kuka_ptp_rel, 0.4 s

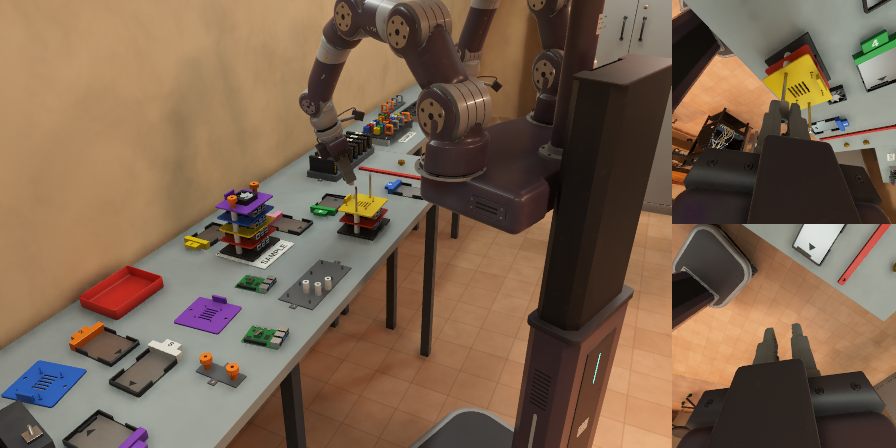R joints 18 20 34 102 0 24 -78, 391 -294 1067, 0 0 -100, 87 -50 0, 21. L joints -5 36 38 72 28 44 50, 464 79 1029, -14 -31 -94, 92 -40 -1, 13. Torso joints 885. Base. Camera -529 978 1604, 67 -57 -47, -66 -75 -4

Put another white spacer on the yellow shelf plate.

R: PTP_REL {A1 -0.02, A2 0.07, A3 -0.03, A4 -0.07, A5 -0.02, A6 0.06, A7 0.04}
L: PTP_REL {A1 -0.74, A2 -0.19, A3 0.37, A4 0.39, A5 0.52, A6 -0.67, A7 0.14}
L: GRIP(0.0)
